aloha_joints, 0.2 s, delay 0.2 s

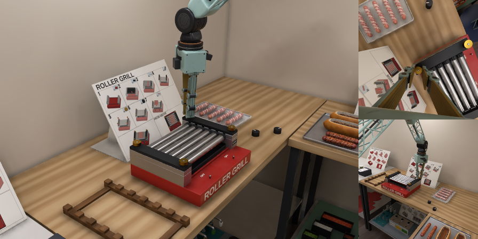R joints 0 49 86 0 45 127, 913 5 143, 0 0 -100, -80 59 0, 25. Torso joints 178. Base. Camera 195 1043 688, 54 -73 -42, -80 -60 1
[-0.006, 0.851, 1.503, -0.001, 0.789, 2.213, 0.14, 0.178, 0.000, 0.000, 0.000]

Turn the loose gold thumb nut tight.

[-0.006, 0.851, 1.502, 0.000, 0.789, 2.853, 0.20, 0.178, 0.000, 0.000, 0.000]
